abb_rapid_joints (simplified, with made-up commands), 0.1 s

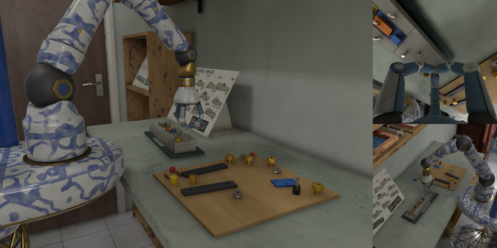R joints -29 29 -16 109 10 43 82, 482 119 86, 1 -1 -100, 26 -96 1, 9, tips 0 -12 131, 10 6 131, -11 7 132. Torso joints 588. Base. Camera 39 -784 351, 42 87 -24, 90 -44 -1
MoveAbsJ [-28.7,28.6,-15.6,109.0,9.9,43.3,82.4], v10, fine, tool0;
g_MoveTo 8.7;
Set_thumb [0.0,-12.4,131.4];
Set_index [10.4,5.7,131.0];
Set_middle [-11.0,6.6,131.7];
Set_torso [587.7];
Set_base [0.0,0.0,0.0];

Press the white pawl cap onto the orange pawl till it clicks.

MoveAbsJ [-32.1,29.1,-11.6,105.6,7.0,45.6,76.9], v300, fine, tool0;
g_MoveTo 0.0;
Set_thumb [0.0,-7.0,128.4];
Set_index [3.2,2.3,126.1];
Set_middle [-4.1,2.5,126.8];
